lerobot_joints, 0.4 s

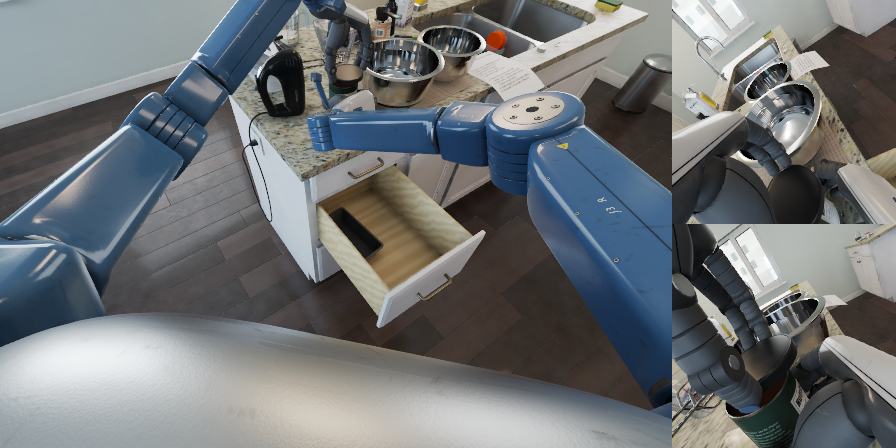R joints 81 -4 -113 60 -164 69 3, 993 165 517, 79 45 -43, 50 -87 0, 76, tips 21 18 177, 30 114 178, 6 116 178, -18 114 173, -39 112 155. L joints 68 20 -41 63 55 -76 -9, 976 152 624, 0 0 -100, -82 57 0, 84, tips 21 -13 177, 34 -119 178, 9 -118 178, -14 -60 80, -31 -60 72. Torso joints 441. Camera 134 17 1074, 58 11 -81, 19 -98 0
{"right_j1.pos": 81.0, "right_j2.pos": -4.1, "right_j3.pos": -113.1, "right_j4.pos": 60.2, "right_j5.pos": -164.1, "right_j6.pos": 69.4, "right_j7.pos": 3.3, "right_grip.pos": 56, "right_thumb_x.pos": 21.4, "right_thumb_y.pos": 17.7, "right_thumb_z.pos": 176.7, "right_index_x.pos": 29.7, "right_index_y.pos": 113.7, "right_index_z.pos": 177.7, "right_middle_x.pos": 5.5, "right_middle_y.pos": 116.4, "right_middle_z.pos": 178.1, "right_ring_x.pos": -17.9, "right_ring_y.pos": 114.5, "right_ring_z.pos": 173.0, "right_little_x.pos": -38.8, "right_little_y.pos": 112.3, "right_little_z.pos": 155.3, "left_j1.pos": 68.2, "left_j2.pos": 19.6, "left_j3.pos": -40.8, "left_j4.pos": 62.9, "left_j5.pos": 55.3, "left_j6.pos": -76.1, "left_j7.pos": -9.1, "left_grip.pos": 62, "left_thumb_x.pos": 20.9, "left_thumb_y.pos": -13.3, "left_thumb_z.pos": 176.7, "left_index_x.pos": 33.6, "left_index_y.pos": -118.7, "left_index_z.pos": 178.2, "left_middle_x.pos": 8.9, "left_middle_y.pos": -118.5, "left_middle_z.pos": 178.1, "left_ring_x.pos": -14.5, "left_ring_y.pos": -60.3, "left_ring_z.pos": 79.6, "left_little_x.pos": -31.3, "left_little_y.pos": -59.6, "left_little_z.pos": 72.2, "t1.pos": 441.0}

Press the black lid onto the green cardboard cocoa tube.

{"right_j1.pos": 81.9, "right_j2.pos": -1.9, "right_j3.pos": -114.3, "right_j4.pos": 65.5, "right_j5.pos": -164.2, "right_j6.pos": 71.9, "right_j7.pos": 5.3, "right_grip.pos": 45, "right_thumb_x.pos": 22.6, "right_thumb_y.pos": 33.5, "right_thumb_z.pos": 174.7, "right_index_x.pos": 29.7, "right_index_y.pos": 106.5, "right_index_z.pos": 177.0, "right_middle_x.pos": 5.7, "right_middle_y.pos": 110.2, "right_middle_z.pos": 177.1, "right_ring_x.pos": -17.7, "right_ring_y.pos": 113.0, "right_ring_z.pos": 172.9, "right_little_x.pos": -38.8, "right_little_y.pos": 112.1, "right_little_z.pos": 155.3, "left_j1.pos": 68.1, "left_j2.pos": 19.7, "left_j3.pos": -40.8, "left_j4.pos": 62.9, "left_j5.pos": 55.3, "left_j6.pos": -76.0, "left_j7.pos": -9.1, "left_grip.pos": 51, "left_thumb_x.pos": 21.6, "left_thumb_y.pos": -21.5, "left_thumb_z.pos": 176.5, "left_index_x.pos": 33.7, "left_index_y.pos": -114.7, "left_index_z.pos": 178.0, "left_middle_x.pos": 8.9, "left_middle_y.pos": -115.9, "left_middle_z.pos": 177.6, "left_ring_x.pos": -14.8, "left_ring_y.pos": -60.6, "left_ring_z.pos": 79.1, "left_little_x.pos": -30.6, "left_little_y.pos": -59.1, "left_little_z.pos": 72.5, "t1.pos": 443.2}
